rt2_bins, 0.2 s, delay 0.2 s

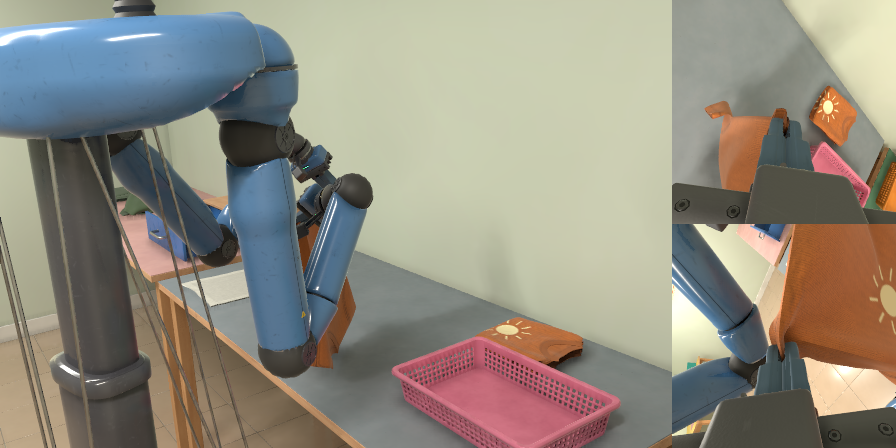R 387 29 404, 22 89 -39, 51 -45 -73, 4. L 634 158 408, 59 -23 -77, 23 -87 44, 4. Base. Camera -578 -999 759, 70 67 -25, 68 -73 -6

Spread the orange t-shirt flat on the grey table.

0 124 130 132 136 142 128 255 127 118 132 131 126 119 240 128 128 128
